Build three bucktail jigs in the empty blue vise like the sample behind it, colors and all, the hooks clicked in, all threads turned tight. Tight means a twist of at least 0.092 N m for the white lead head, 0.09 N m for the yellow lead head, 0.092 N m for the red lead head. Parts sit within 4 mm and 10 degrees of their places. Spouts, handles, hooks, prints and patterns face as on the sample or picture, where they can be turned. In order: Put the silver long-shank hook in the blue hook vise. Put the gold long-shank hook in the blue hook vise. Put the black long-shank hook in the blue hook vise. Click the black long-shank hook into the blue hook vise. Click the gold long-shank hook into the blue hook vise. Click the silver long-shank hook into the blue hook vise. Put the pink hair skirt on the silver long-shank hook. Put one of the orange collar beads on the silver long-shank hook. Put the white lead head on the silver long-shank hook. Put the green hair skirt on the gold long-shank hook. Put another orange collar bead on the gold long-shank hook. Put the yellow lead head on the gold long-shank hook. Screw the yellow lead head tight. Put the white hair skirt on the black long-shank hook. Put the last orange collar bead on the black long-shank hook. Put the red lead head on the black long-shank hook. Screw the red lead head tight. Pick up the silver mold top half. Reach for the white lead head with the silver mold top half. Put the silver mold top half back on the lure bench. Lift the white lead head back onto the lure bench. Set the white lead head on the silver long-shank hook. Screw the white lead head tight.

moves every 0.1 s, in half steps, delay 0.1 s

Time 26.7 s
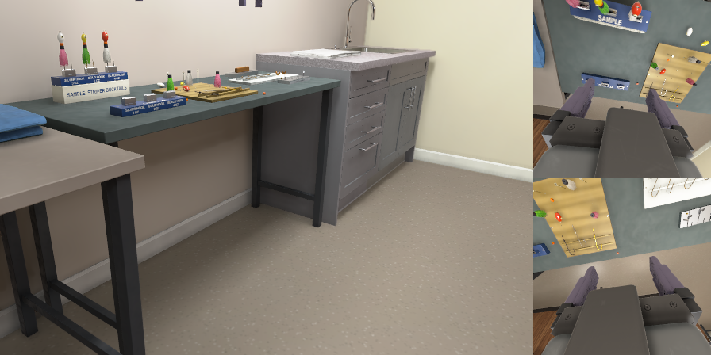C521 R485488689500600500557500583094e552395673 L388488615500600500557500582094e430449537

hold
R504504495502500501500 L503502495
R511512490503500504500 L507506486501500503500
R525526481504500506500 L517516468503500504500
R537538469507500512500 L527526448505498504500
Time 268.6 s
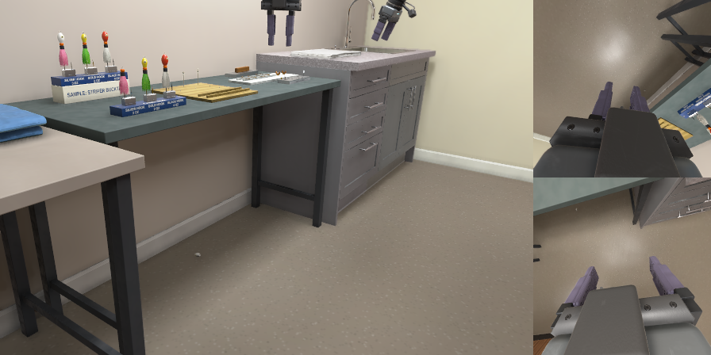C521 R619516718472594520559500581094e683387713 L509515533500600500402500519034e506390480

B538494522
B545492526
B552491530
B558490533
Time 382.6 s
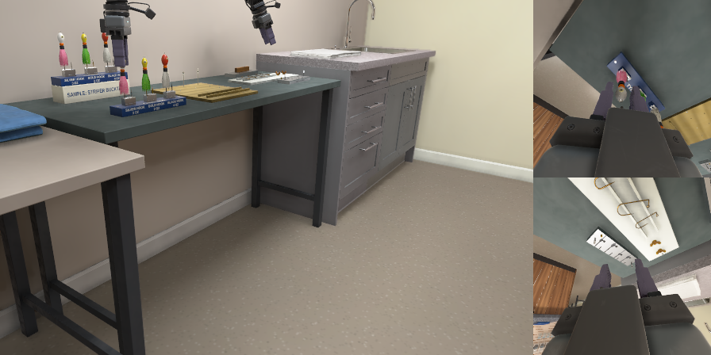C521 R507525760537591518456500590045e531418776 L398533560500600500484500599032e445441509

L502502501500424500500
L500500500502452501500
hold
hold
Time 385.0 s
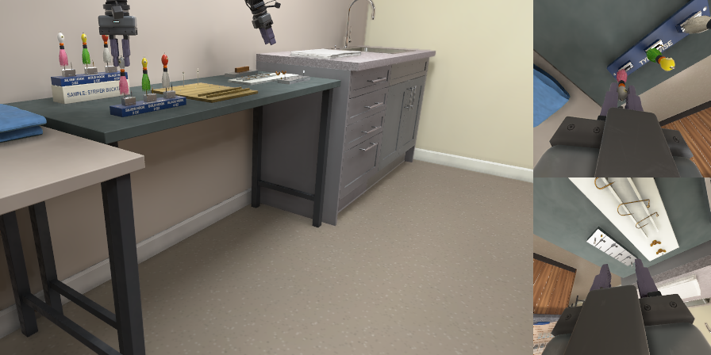C521 R507525760537591518456500590045e531418776 L398534560501600500600499503018e442436509

L498500504502610501500
L498500504502610501500
L499500502502610501500
L499500502502610501500
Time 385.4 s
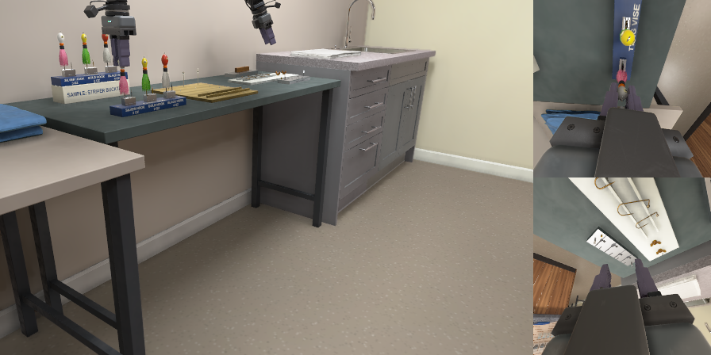C521 R507525760537591518456500590045e531418776 L398534560501600499569499428018e441435509

L498498504500610500500
L498498504500610500500
L499498502502610501500
L499498502503610499500
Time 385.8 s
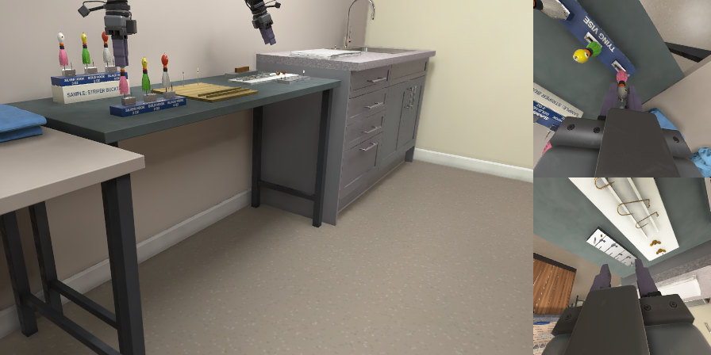C521 R507525760537591518456500590045e531418776 L398534560500600499493499400018e440434509

L499498502500610500500
L499498502500610500500
L499498502501610498500
L499498502501610498500
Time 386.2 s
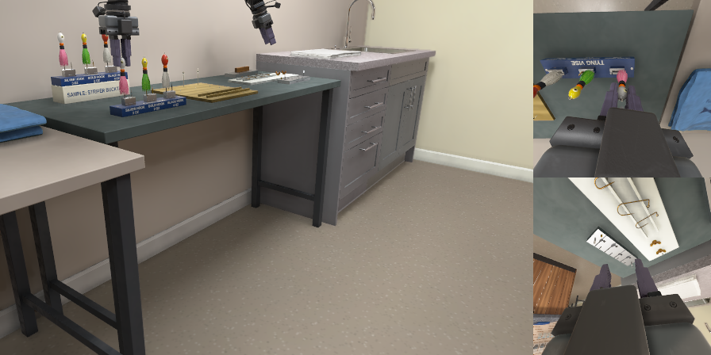C521 R507525760537591518456500590045e531418776 L398534560499600499421499439018e440433509

L499498502500610500500
L499498502500610500500
L499498502501602498500
L497498501500564500500
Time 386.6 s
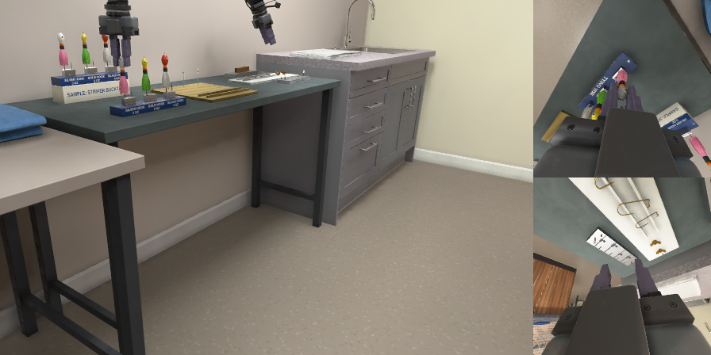C521 R507525760537591518456500590045e531418776 L398534560499600500402499517018e440431509

L499498502500522500500
hold
hold
L497498501500500500511
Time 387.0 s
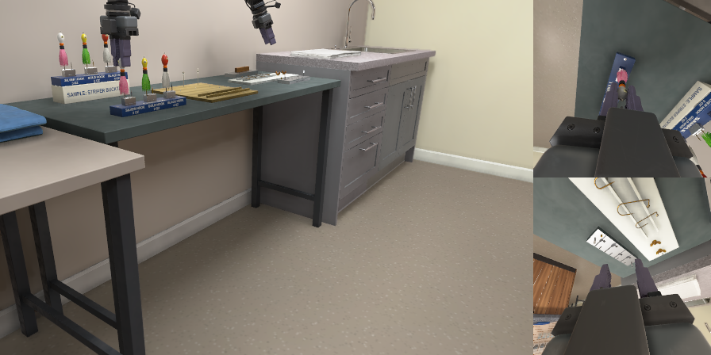C521 R507525760537591518456500590045e531418776 L398534560499600500411499545018e440431509

hold
hold
hold
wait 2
L503502499500476500500
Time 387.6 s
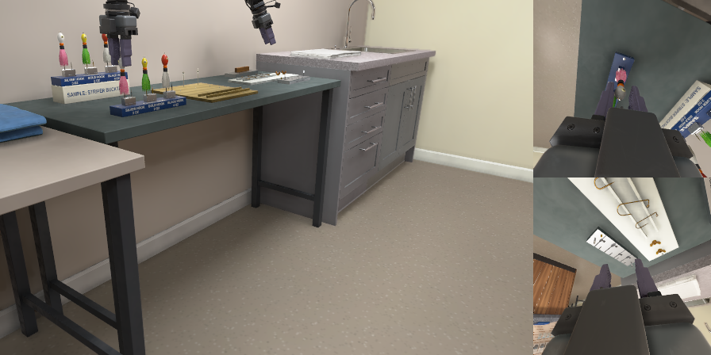C521 R507525760537591518456500590045e531418776 L398533560499600500411499545029e439431509

L502500501500432500500
L500500500500402500500
L500500500500394500500
L501500498500392500500
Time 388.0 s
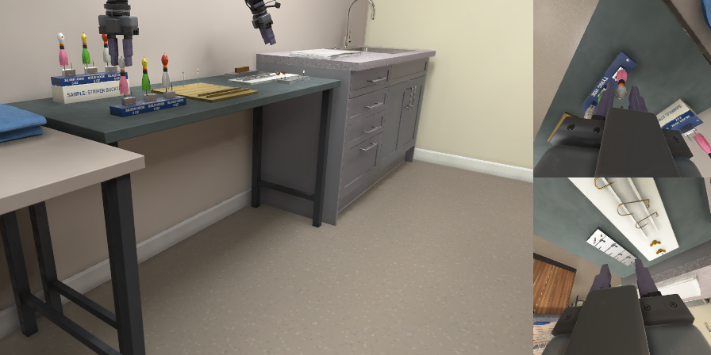C521 R507525760537591518456500590045e531418776 L398533560499600500400499503029e440432509

L501500498500392500500
L500500500500392500500
L500500500500392500500
L500500500500392500500
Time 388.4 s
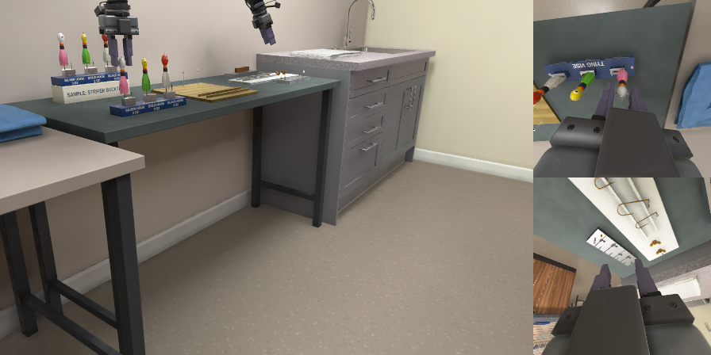C521 R507525760537591518456500590045e531418776 L398533560500600500430500429029e440433509

L500500500500392500500
L500500500500390500500
L500500500500392500500
L500500500500392500500
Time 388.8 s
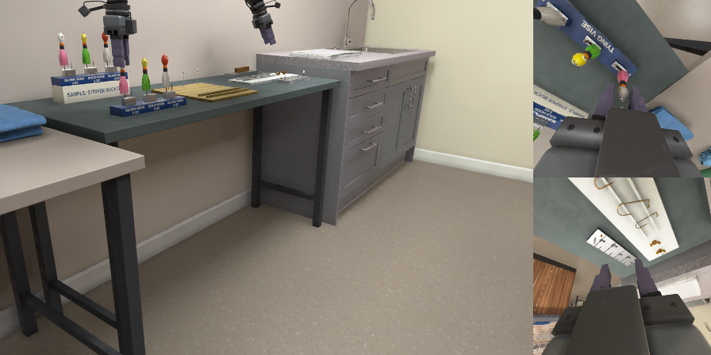C521 R507525760537591518456500590045e531418776 L398533560500600500505500400029e440433509

L500500500500392500500
L500500500500392500500
L500500500500392500500
L500500500500394500500
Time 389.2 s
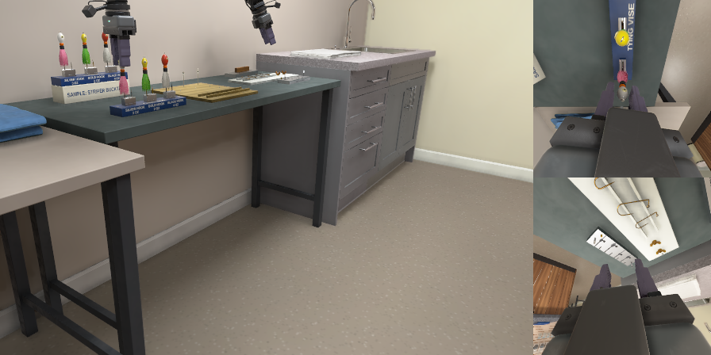C521 R507525760537591518456500590045e531418776 L398533560500600500577500436029e441434509

L500500500500392500500
L500500500500392500500
L500500500500392500500
L500500500500392500500
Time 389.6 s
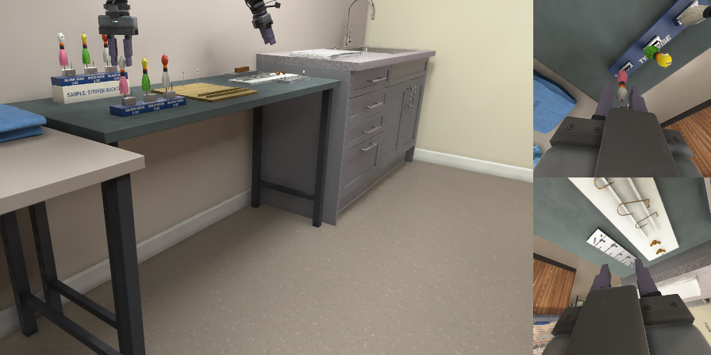C521 R507525760537591518456500590045e531418776 L398533560500600500599500512029e442435509

L500500500500392500500
L500500500501392498500
L500500500500392500500
L500500500500392500500
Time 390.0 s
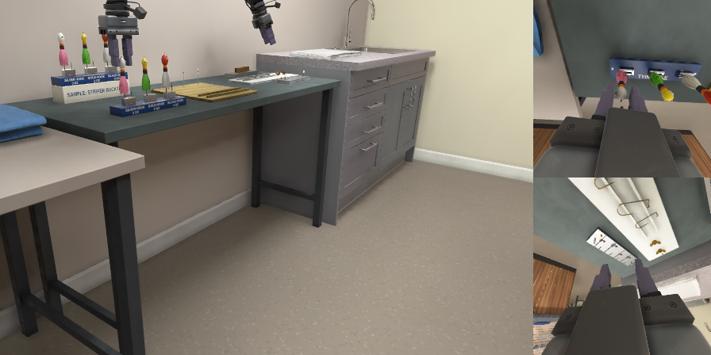C521 R507525760537591518456500590045e531418776 L398533560500600500558500581029e442437509

L500500500500392500500
L500500500500392500500
L500500500500392500500
L500500500500416500500
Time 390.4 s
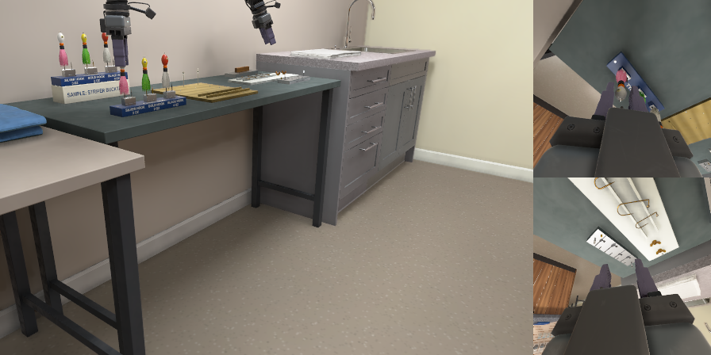C521 R507525760537591518456500590045e531418776 L398533560500600500481500598029e443438509

L500500500500460500500
hold
hold
L500500500500500500471
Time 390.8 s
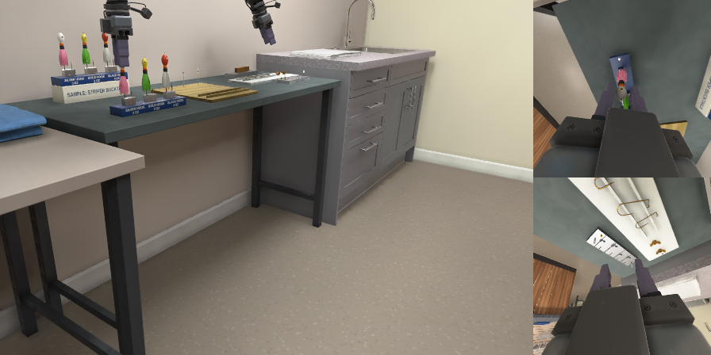C521 R507525760537591518456500590045e531418776 L398533560500600500445500584029e444439509

hold
hold
hold
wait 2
L499500502500526500500
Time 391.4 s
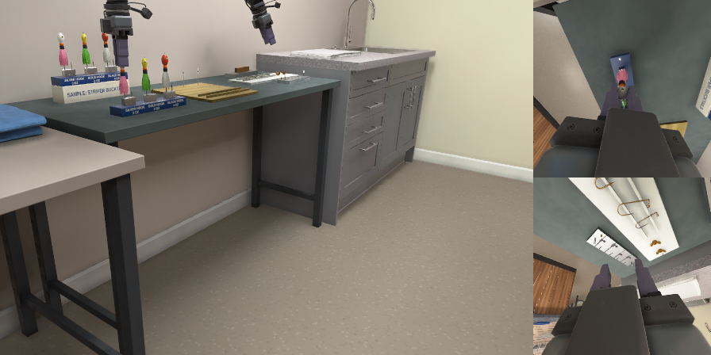C521 R507525760537591518456500590045e531418776 L398533560500600500445500584018e444439509

L499500502500570500500
L499500502500600500500
L499500502500608500500
L499500502500610500500
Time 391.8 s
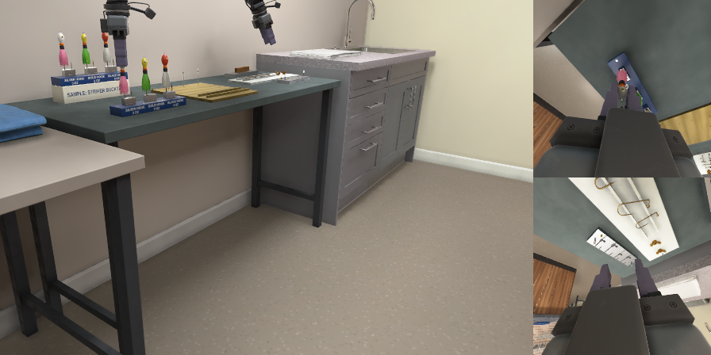C521 R507525760537591518456500590045e531418776 L398533560500600500487500599018e443438509

L499500502500610500500
L499500502500610500500
L499500502500612500500
L499500502500610500500
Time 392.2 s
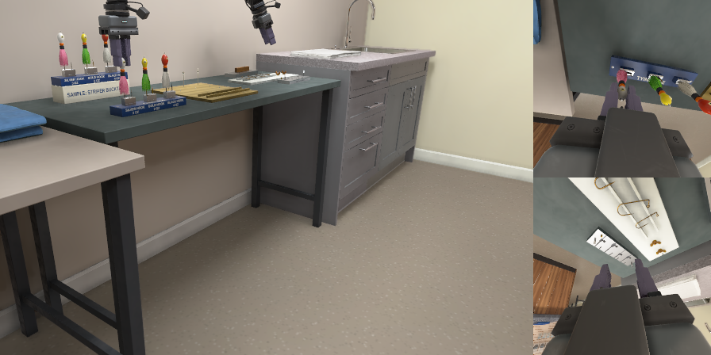C521 R507525760537591518456500590045e531418776 L398533560500600500565500576018e442436509

L499500502500610500500
L499500502500610500500
L499500502500610500500
L499500502500610500500
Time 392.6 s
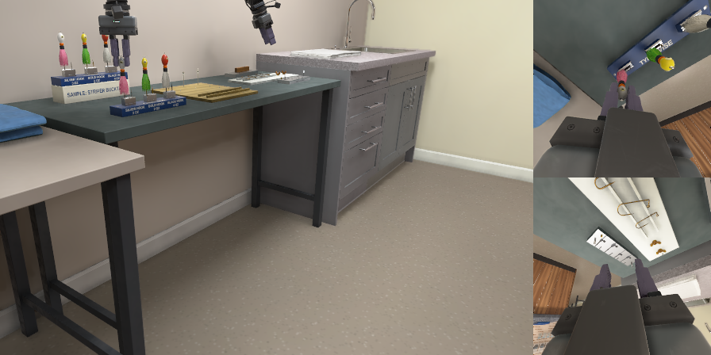C521 R507525760537591518456500590045e531418776 L398534560500600500600500502018e441435509

L499500502500610500500
L499500502500610500500
L499500502500610500500
L499500502500610500500
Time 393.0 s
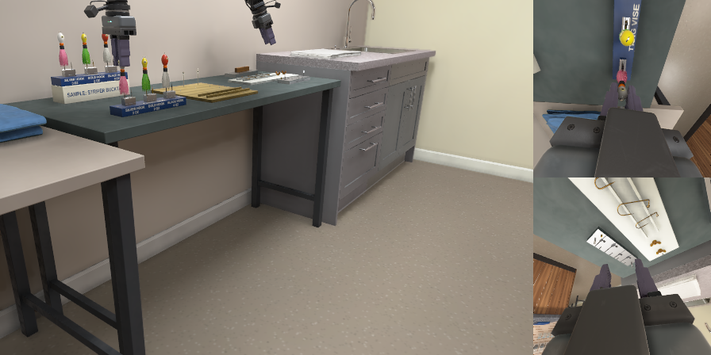C521 R507525760537591518456500590045e531418776 L398534560500600499569499427018e441434509

L499500502500610500500
L499500502500610500500
L499498502500610500500
L499498502500610500500
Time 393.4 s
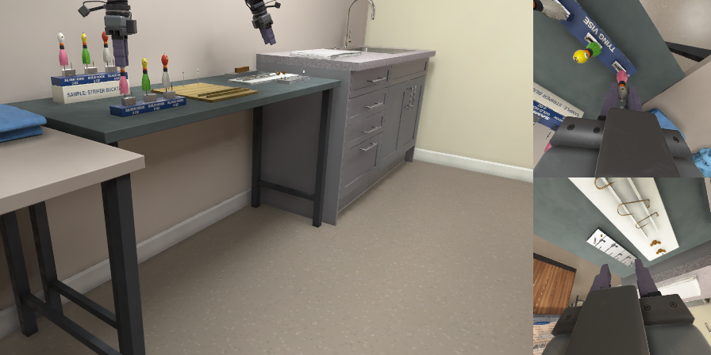C521 R507525760537591518456500590045e531418776 L398534560500600499492499400018e440433509

L499498502500610500500
L499498502500610500500
L499498502500610500500
L497498501500610500500
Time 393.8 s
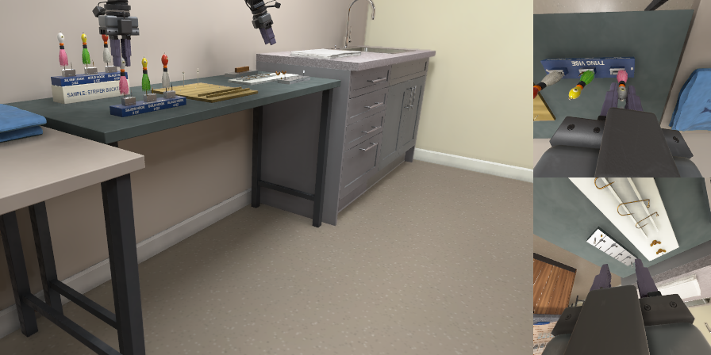C521 R507525760537591518456500590045e531418776 L398534560500600499421499439018e440432509

L497498501500610500500
L499498502500610500500
L499498502500610500500
L499498502500586500500
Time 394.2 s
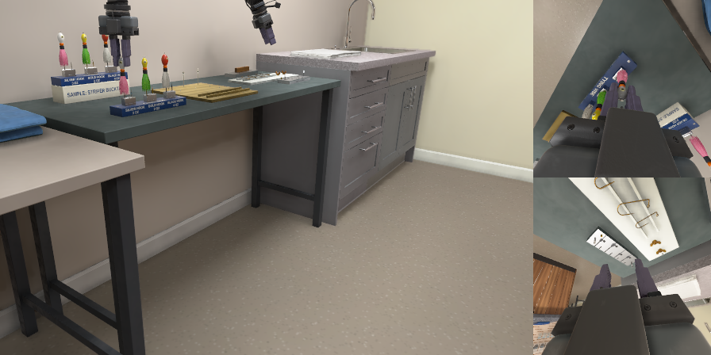C521 R507525760537591518456500590045e531418776 L398534560500600500402500518018e440431509

L499498502500542500500
hold
hold
L499498502500500500512
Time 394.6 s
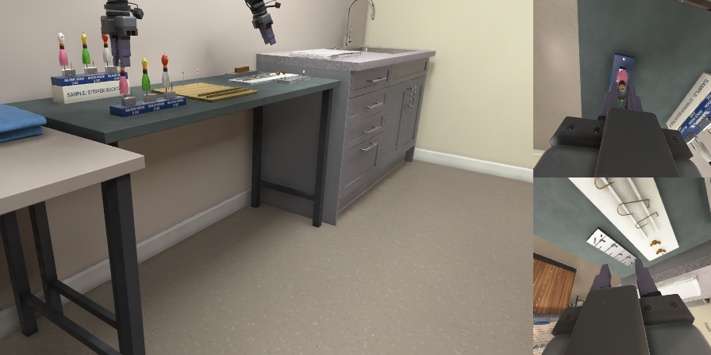C521 R507525760537591518456500590045e531418776 L398534560500600500416500555018e439431509

hold
hold
hold
L500500500
hold
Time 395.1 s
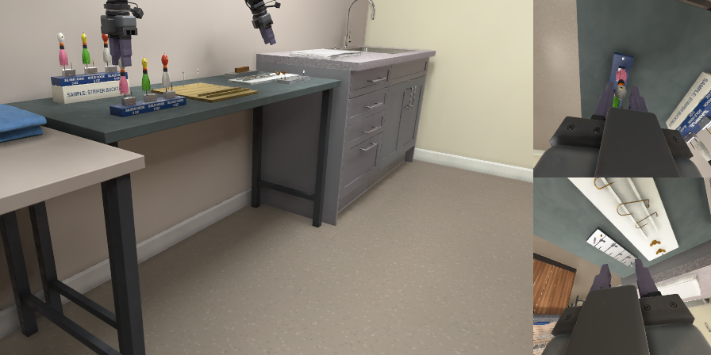C521 R507525760537591518456500590045e531418776 L398533560500600500416500555030e439431509

L500500500500492500500
L500500500500452500500
L501500498500412500500
L501502498500394500500
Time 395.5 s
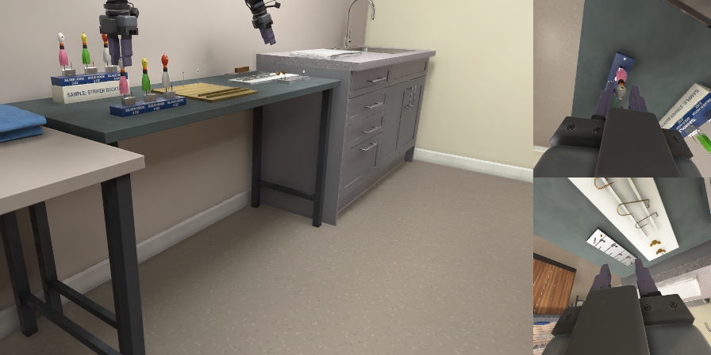C521 R507525760537591518456500590045e531418776 L398533560500600500405500532030e439431509

L500500500500390500500
L500500500500390500500
L500500500500390500500
L500500500500390500500
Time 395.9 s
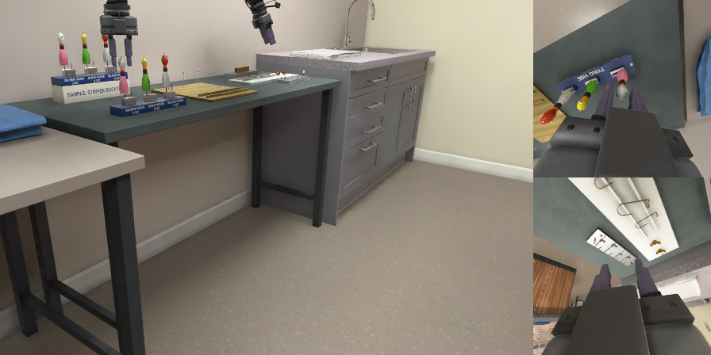C521 R507525760537591518456500590045e531418776 L398534560500600500412500452030e440432509

L500500500500390500500
L501500498500390500500
L500500500500390500500
L498500499500390500500
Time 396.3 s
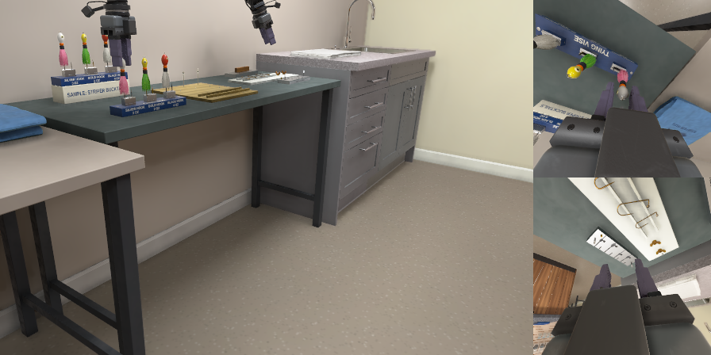C521 R507525760537591518456500590045e531418776 L398533560500600500477500403030e440433509

L500500500500390500500
L500500500498390499500
L500500500498390499500
L500500500500390500500
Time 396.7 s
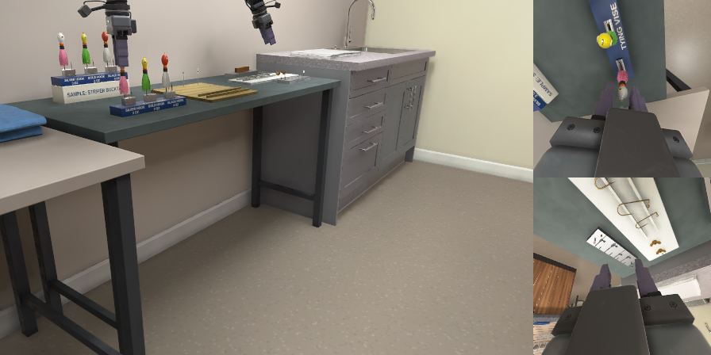C521 R507525760537591518456500590045e531418776 L398534560501600500557499418030e441434509

L500500500500390500500
L500500500500390500500
L500500500500390500500
L501500498500390500500
